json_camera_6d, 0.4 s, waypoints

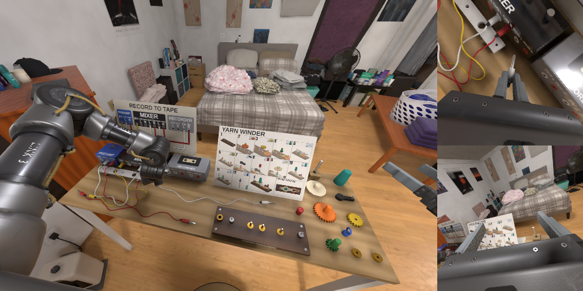R 472 58 374, -11 -60 79, 98 7 19, 110. L -287 155 709, -30 36 88, 87 -27 41, 12. Base. Camera 1439, 0 -75 -66
{"right": {"position": [0.472, 0.058, 0.374], "rotation": [0.169, -0.797, -0.580, 0.979, 0.068, 0.193], "gripper": 0.110}, "left": {"position": [-0.287, 0.155, 0.709], "rotation": [-0.387, -0.892, 0.235, 0.872, -0.270, 0.409], "gripper": 0.012}, "base": [0.000, 0.000, 0.000]}

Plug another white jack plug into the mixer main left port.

{"right": {"position": [0.472, 0.058, 0.374], "rotation": [0.169, -0.796, -0.581, 0.979, 0.068, 0.192], "gripper": 0.110}, "left": {"position": [-0.332, 0.150, 0.715], "rotation": [0.052, -0.948, 0.314, 0.991, 0.087, 0.099], "gripper": 0.000}, "base": [0.000, 0.000, 0.000]}
